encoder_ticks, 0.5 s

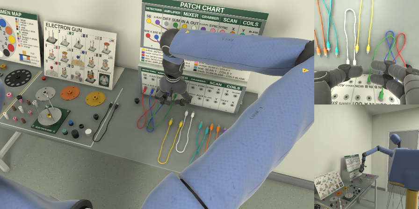R joints 109 36 -115 113 -69 -2 75, 754 -162 1009, 18 0 -98, -1 100 0, 13, tips 0 -19 159, 15 17 160, -15 18 160. Torso joints 752. Base. Camera 24 -310 1843, 63 19 -75, 29 -96 0
3284,2452,737,3328,1266,2031,2900,13,0,-19,159,15,17,160,-15,18,160,752,0,0,2048

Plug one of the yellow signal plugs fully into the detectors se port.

3216,2438,711,3306,1309,1968,2899,14,0,-19,159,15,16,160,-15,17,160,752,0,0,2048
